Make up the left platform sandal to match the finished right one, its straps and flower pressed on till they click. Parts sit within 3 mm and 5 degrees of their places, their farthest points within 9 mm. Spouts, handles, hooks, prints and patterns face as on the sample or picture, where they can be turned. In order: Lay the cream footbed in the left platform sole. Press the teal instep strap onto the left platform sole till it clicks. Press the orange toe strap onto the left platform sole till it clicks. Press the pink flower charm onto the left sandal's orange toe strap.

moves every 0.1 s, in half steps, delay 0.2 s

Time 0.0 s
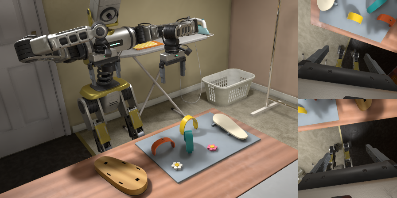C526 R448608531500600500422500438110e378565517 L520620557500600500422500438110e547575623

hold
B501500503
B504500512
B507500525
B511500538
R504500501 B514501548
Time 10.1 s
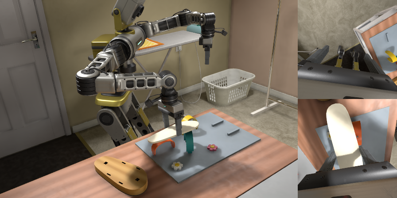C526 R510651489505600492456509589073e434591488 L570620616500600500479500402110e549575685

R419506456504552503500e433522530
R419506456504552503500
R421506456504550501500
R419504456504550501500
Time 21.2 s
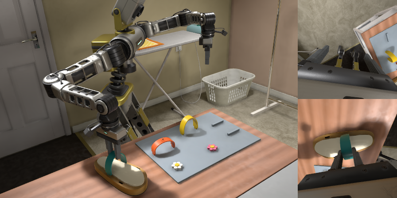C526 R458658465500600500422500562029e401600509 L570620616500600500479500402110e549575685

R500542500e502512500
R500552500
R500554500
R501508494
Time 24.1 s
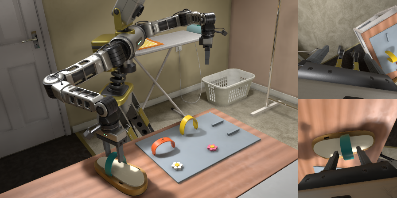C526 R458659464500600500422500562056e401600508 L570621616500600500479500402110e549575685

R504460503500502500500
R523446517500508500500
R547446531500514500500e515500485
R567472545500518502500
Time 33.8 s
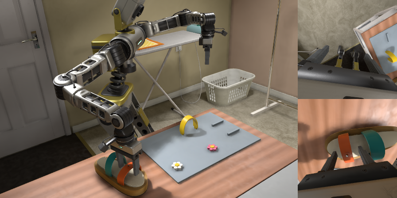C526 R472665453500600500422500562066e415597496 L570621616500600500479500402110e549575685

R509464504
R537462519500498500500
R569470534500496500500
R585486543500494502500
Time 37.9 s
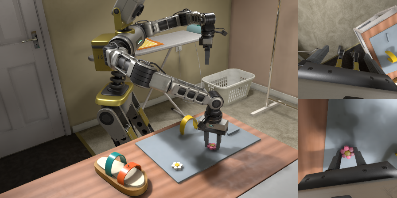C526 R555672495500600500412500548038e489588493 L570621616500600500479500402110e549575685

R426446463500506500500
R413462455500506502500
R407472452500504502500
R407476454500504500500
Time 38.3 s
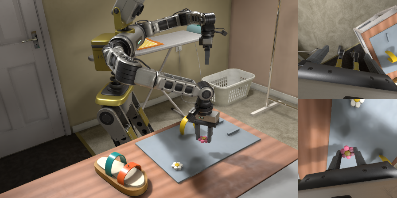C526 R540660488500600499414501551038e471583487 L570621616500600500479500402110e549575685

R407476454500506500500
R407476452
R407478452500504502500
R407478454500506502500
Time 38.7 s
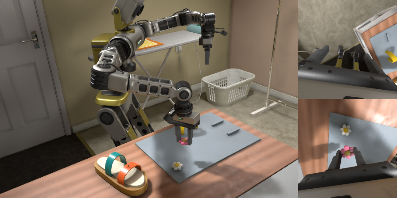C526 R520655477501600499416501554038e449586485 L570621616500600500479500402110e549575685

R405476451500506500500e417536521
R405476451502504500500e424540524
R407478454502504502500e434534526
R407478452500506502500e442528528
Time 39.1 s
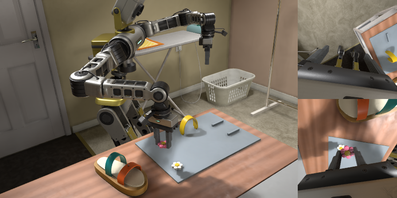C526 R499650467501600500418501557038e430594489 L570621616500600500479500402110e549575685

R405484451
R409494452500504502500
R426518461500504502500
R450540474498504500500
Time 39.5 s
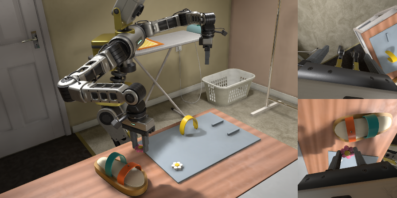C526 R479646456500600500420500560038e418599495 L570621616500600500479500402110e549575685

R474544487e488512510
R493536495e497510504
R500520500
hold
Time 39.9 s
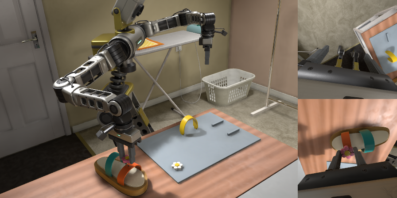C526 R472655452500600499421501561038e415601497 L570621616500600500479500402110e549575685

hold
hold
R502506500
R502512500502502500500
R502514500
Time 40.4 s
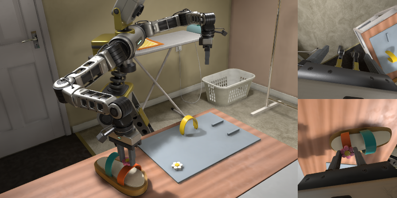C526 R472656452500600499421501561038e415601497 L570621616500600500479500402110e549575685

R500514500
R498516500
R500518500
R500528500
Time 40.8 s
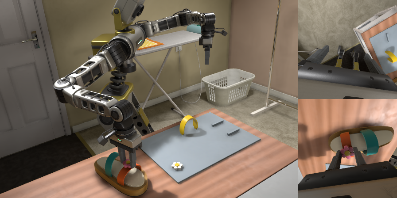C526 R472658453500600500421500562038e415601497 L570621617500600500479500402110e549575685

R500538500500500500500
R498550500
R498560500e502510500
R498562500e502516502
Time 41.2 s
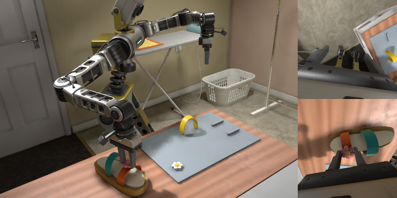C526 R472658453500600498421501562038e415600497 L570621617500600499479499402110e549575685

R501508492502500500500
L501500494
R503510494500500500500
hold
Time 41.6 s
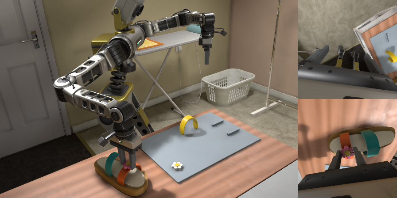C526 R472660452500600500421500562038e415600497 L570621617500600500479500402110e549575685

hold
R501508496
R500506498
hold
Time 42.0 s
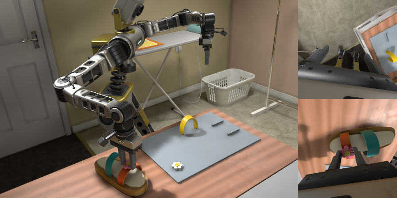C526 R472660453500600499421501562038e415600497 L570621617500600500479500402110e549575685

R498504500
R498502500
R498500500
R498494500502500500500
R498490502504500501500
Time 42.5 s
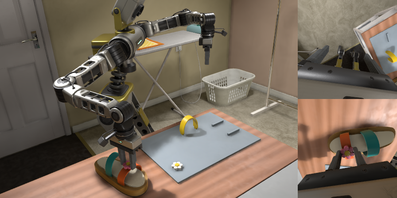C526 R472660453500600499421501562038e415600497 L570621617500600500479500402110e549575685

R500488502
R502492500
hold
hold
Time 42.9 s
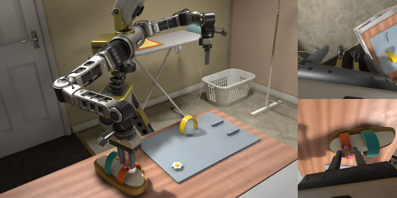C526 R471658453500600500421500562038e415600497 L570621616500600500479500402110e549575685

hold
R500506502
R500512502
R500508500
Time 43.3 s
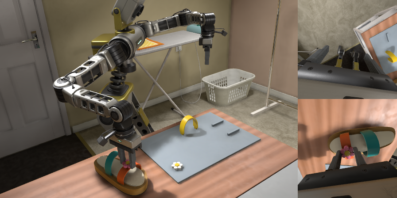C526 R472659453500600500421500562038e415600497 L570621616500600500479500402110e549575685

hold
hold
R498504498502500500524
hold
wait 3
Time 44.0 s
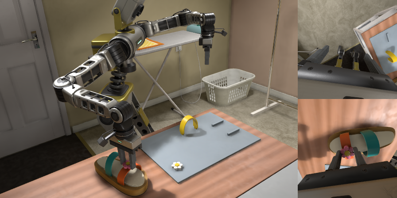C526 R472660453500600500421500562038e415600497 L570621617500600500479500402110e549575685

hold
R500492502
R502478502
R500458502e500500500
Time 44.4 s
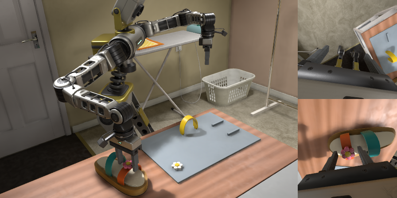C526 R472660453500600500421500562062e415600497 L570621617500600500479500402110e549575685

R499440506e497506504
R496432520
R492434541e479492512
R491444557e470478517
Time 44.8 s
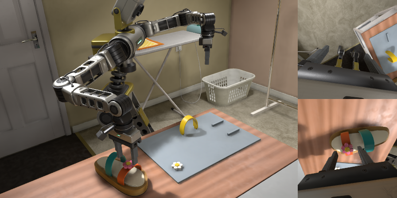C526 R472649454500600500421500562062e414600498 L570621617500600500479500402110e549575685

R490458561e466470520
R492472553e472470517
R495482538e481480513
R498490522e488488508
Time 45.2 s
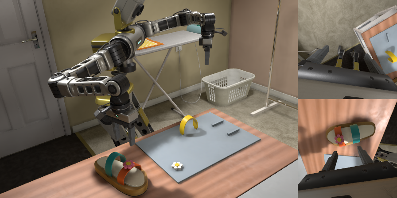C526 R469638466500600500421500562062e407595502 L570621617500600500479500402110e549575685

hold
R500500502
hold
hold
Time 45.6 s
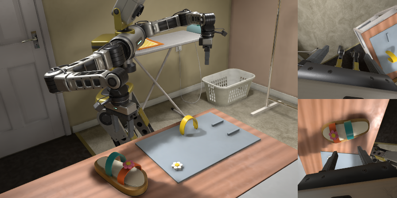C526 R469636470500600500421500562062e406593503 L570621617500600500479500402110e549575685

hold
hold
hold
hold
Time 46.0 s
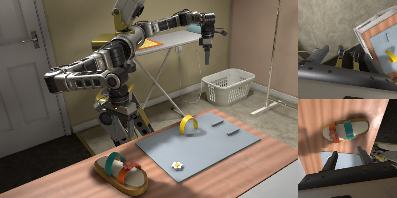C526 R469636470500600500421500562062e406593503 L570621617500600500479500402110e549575685

hold
hold
hold
hold
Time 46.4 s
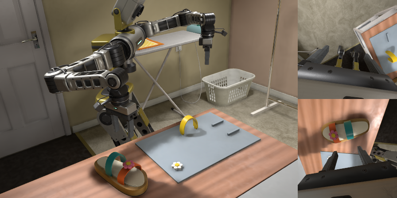C526 R469636470500600501421500562062e406593503 L570621617500600500479500402110e549575685

done
